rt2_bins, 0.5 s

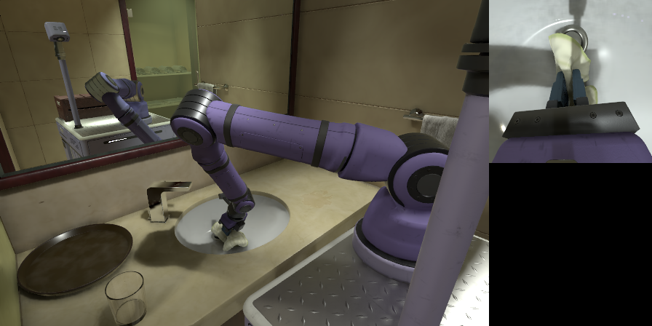R 806 4 715, 44 6 -89, 15 -99 0, 11. Camera 56 494 1367, 73 -56 -38, -61 -79 -1

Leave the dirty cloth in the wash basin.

0 128 128 114 128 128 128 231
